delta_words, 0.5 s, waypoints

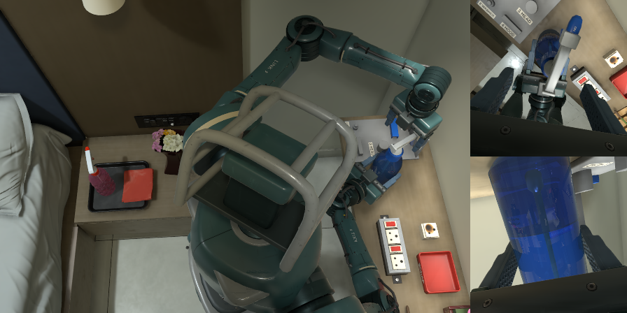R 397 1225 557, 77 20 61, -62 0 79, 72. L 393 1039 564, -1 100 -3, 59 -2 -81, 85. Base. Camera 2110, -3 90 44, 100 3 0

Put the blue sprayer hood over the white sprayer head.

R right 0 close 4 L down 1 away 44 tipnear 6 ccw 38 tipleft 1 B500500500
